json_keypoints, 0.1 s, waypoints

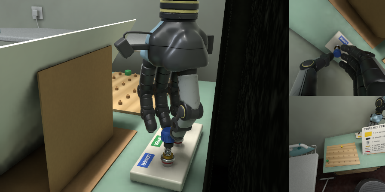R 791 -119 867, 0 0 -100, -57 82 0, 19, tips 0 -21 175, 30 19 177, 0 22 178, -30 18 178. Camera 843 -566 1077, -21 92 -34, 97 23 2
{"arm": {"points": [791.2, -118.7, 987.4, 802.2, -135.5, 867.5, 779.7, -103.0, 867.4], "thumb": [0.0, -21.0, 174.9], "index": [30.3, 19.2, 177.3], "middle": [0.0, 21.8, 178.2], "ring": [-30.3, 18.3, 177.5]}}

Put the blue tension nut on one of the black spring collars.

{"arm": {"points": [790.3, -117.9, 986.2, 803.1, -137.0, 866.4, 777.5, -100.9, 866.1], "thumb": [0.0, -25.9, 175.9], "index": [30.3, 24.1, 178.2], "middle": [0.0, 23.8, 178.3], "ring": [-30.3, 23.1, 178.5]}}
